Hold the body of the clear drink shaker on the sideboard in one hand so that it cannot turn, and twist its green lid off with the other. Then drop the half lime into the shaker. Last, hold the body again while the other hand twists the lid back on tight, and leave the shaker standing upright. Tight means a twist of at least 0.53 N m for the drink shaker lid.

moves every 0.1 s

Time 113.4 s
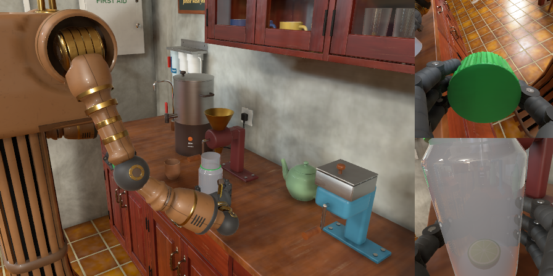C520 R503654534480501598598500520080t500448645i523546647m500546647r477545647e446604461 L411646570536550421408534480069t500544645i523464647m500457647r477464647e319608569

R490479499496497499500
R479481499492494499500
R469485500489491499500
R464490500488490498500
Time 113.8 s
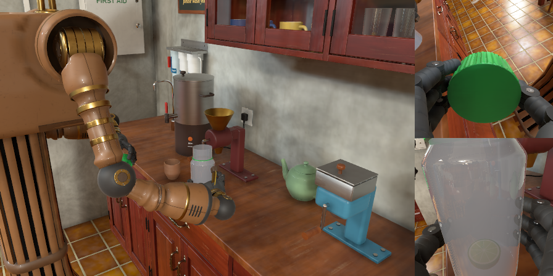C520 R494647533471513595596502529080t500448645i523546647m500546647r477545647e438602449 L411646570536550421408534480069t500544645i523464647m500457647r477464647e319608569

R463494500487490498500
R463495499487490498500
R461496498487489498500
R458498498486489498500
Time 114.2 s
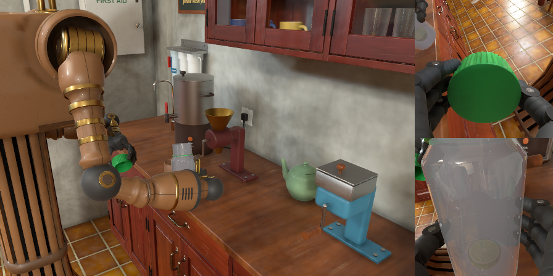C520 R477645533458533585590506542080t500448645i523546647m500546647r477545647e431600441 L411646570536550421408534480069t500544645i523464647m500457647r477464647e319608569

R456501498486490499500
R455506497487491499500
R454510497488492498500
R455515497487493497500
